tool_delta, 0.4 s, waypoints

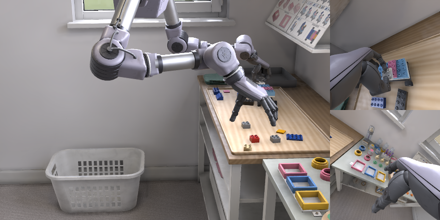R 259 477 1245, 0 100 0, 99 0 -13, 96, tips 15 -12 123, 26 105 124, 5 106 125, -16 106 122, -40 102 103. L 468 613 2102, -1 100 0, -91 -1 -42, 8, tips 15 -29 109, 22 -58 110, 5 -45 63, -12 -43 55, -28 -40 51. Base. Camera 732, 0 34 94, 100 1 0

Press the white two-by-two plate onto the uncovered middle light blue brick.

R500500500500500500500t500500500 L483460513501501516492t502493498i500506497m500500500r500500500l500500500 B500500500
